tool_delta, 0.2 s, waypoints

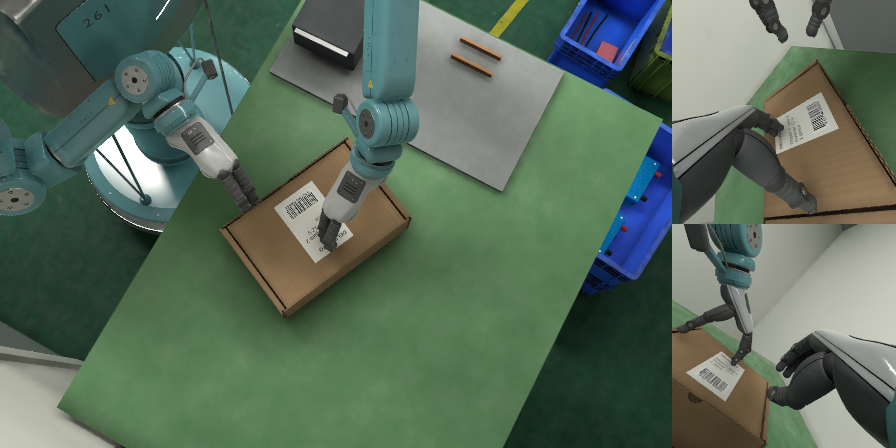R -143 1227 309, 35 82 -46, 49 -58 -66, 25, tips 15 27 124, 21 67 125, 4 67 125. L 15 1305 303, 9 100 0, 55 -5 83, 96, tips 15 13 123, 21 -106 124, 4 -107 125. Base. Camera 1408, 0 98 21, 100 0 0

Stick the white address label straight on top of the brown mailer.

R500501501500500500501t501499500i501500500m500500501 L497504484498501500500t500500500i500500500m498500500 B500500500
